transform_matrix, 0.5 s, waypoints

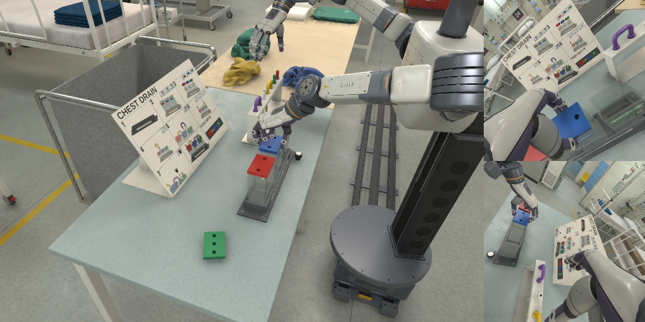R 575 -62 301, 0 0 -100, 61 80 0, 96, tips 15 -12 123, 21 106 124, 4 106 125, -13 107 122, -28 104 102. L 537 258 155, 1 -2 -100, -98 22 -1, 49, tips 15 -15 124, 23 -79 125, 6 -79 125, -10 -43 56, -22 -42 51. Camera 515 1048 724, 11 -77 -63, -99 -14 0
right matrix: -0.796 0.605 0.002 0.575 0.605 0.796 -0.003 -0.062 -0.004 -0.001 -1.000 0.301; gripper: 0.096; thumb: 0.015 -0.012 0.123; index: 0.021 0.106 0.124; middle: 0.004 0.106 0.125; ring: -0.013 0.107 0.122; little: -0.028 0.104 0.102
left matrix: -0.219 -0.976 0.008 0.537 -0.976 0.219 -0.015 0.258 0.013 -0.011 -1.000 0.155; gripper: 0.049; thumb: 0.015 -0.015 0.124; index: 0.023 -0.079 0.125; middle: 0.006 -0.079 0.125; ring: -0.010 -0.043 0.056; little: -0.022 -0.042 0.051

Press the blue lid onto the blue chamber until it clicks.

right matrix: -0.796 0.606 0.002 0.575 0.606 0.796 -0.003 -0.062 -0.004 -0.001 -1.000 0.301
left matrix: -0.219 -0.976 0.003 0.536 -0.976 0.219 -0.012 0.257 0.011 -0.006 -1.000 0.148; gripper: 0.068; thumb: 0.015 -0.001 0.124; index: 0.023 -0.090 0.125; middle: 0.006 -0.090 0.125; ring: -0.010 -0.042 0.058; little: -0.022 -0.041 0.052
